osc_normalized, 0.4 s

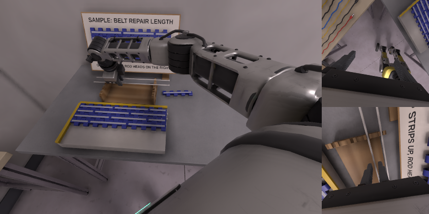R 630 -136 68, 27 -21 -94, 76 -55 34, 17. L 270 300 371, 0 0 -100, 0 -100 0, 110. Base. Head -32 51. Camera 105 -40 483, 54 -33 -78, -53 -85 0

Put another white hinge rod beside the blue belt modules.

[0.022, -0.013, -0.074, 0.010, -0.005, 0.001, 0.69, 0.000, 0.000, 0.000, 0.000, 0.000, 0.000, -1.00, 0.000, 0.000, 0.000, 0.000, 0.000]
